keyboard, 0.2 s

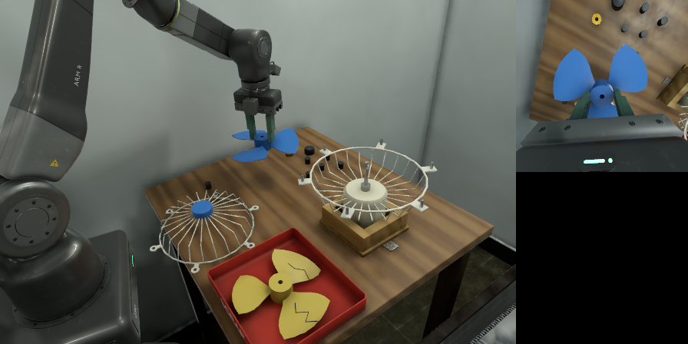R -36 423 811, 0 100 0, 88 0 -48, 43. Camera 571, -6 55 83, 99 11 0

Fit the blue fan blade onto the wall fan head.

> d26 r38 s25 x10
